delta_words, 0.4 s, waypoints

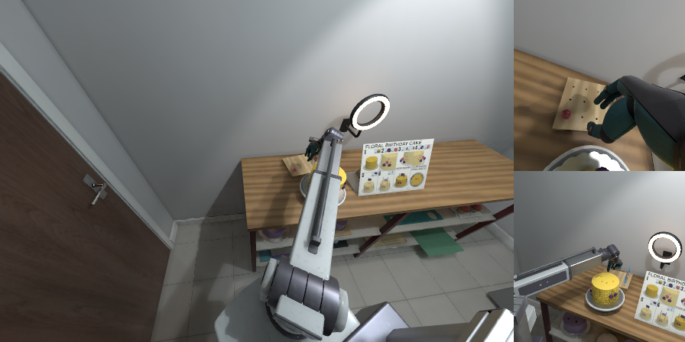R 304 664 778, -26 96 -12, 8 14 99, 36, tips 15 22 122, 24 73 123, 6 73 123, -8 31 78, -18 32 70. Base. Camera 1655, 0 71 71, 100 0 0

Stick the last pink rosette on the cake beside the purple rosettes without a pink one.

R left 59 down 60 away 3 tipaway 7 ccw 12 tipright 22 open 1t500500500r500500500l500501500 B500500500
